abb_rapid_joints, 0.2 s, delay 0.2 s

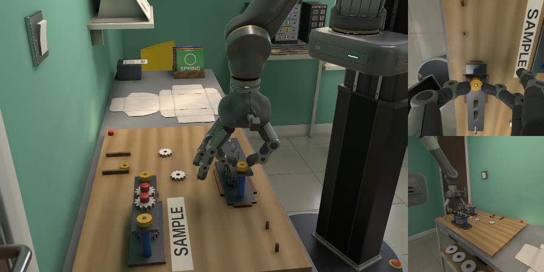R joints -41 46 -31 110 30 41 -1, 547 139 118, 0 1 -100, 90 -44 -1, 19, tips 0 -22 159, 30 94 176, 0 20 161, -30 100 175. Torso joints 847. Base. Camera 1016 761 555, -46 -78 -43, -86 51 0
MoveAbsJ [-41.4,45.8,-31.4,110.5,30.4,41.2,-1.5], vmax, fine, tool0;
g_MoveTo 19.2;
Set_thumb [0.0,-22.3,158.7];
Set_index [30.3,94.2,176.5];
Set_middle [0.0,20.2,160.7];
Set_ring [-30.3,99.8,174.7];
Set_torso [847.0];
Set_base [0.0,0.0,0.0];

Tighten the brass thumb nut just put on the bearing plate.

MoveAbsJ [-49.4,50.3,-41.7,110.3,39.9,47.5,33.4], vmax, fine, tool0;
g_MoveTo 4.5;
Set_thumb [0.0,-11.1,152.3];
Set_index [30.3,94.0,176.6];
Set_middle [0.0,2.3,150.7];
Set_ring [-30.3,99.7,174.8];
Set_base [0.3,0.0,0.0];
